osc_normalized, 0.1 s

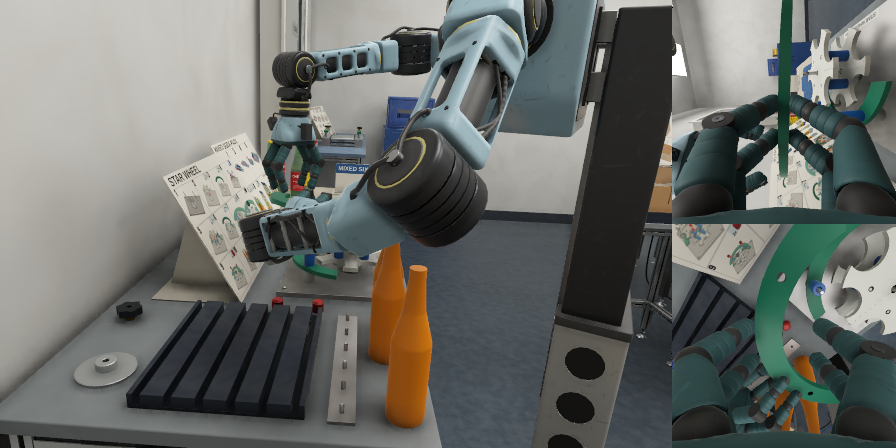R 464 108 231, 0 0 -100, -35 -94 0, 50, tips 19 -33 131, 19 33 131, -19 33 131, -19 -33 131. L 373 141 189, 16 -98 -8, 4 9 -100, 3, tips 19 10 130, 19 -10 131, -19 -10 130, -19 10 130. Base. Camera -78 879 426, 47 -83 -29, -86 -50 4

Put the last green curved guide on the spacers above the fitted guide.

[0.000, 0.000, 0.000, 0.000, 0.000, 0.000, 0.10, 0.000, 0.000, 0.000, 0.000, 0.000, 0.000, 0.000, 0.000, 0.000, 0.000, 0.000, 0.000, -0.007, -0.028, -0.002, -0.031, 0.009, 0.014, 1.00, 0.000, 0.000, 0.000, 0.000, 0.000, 0.000, 0.000, 0.000, 0.000, 0.000, 0.000, 0.000, 0.000, 0.000, 0.000]
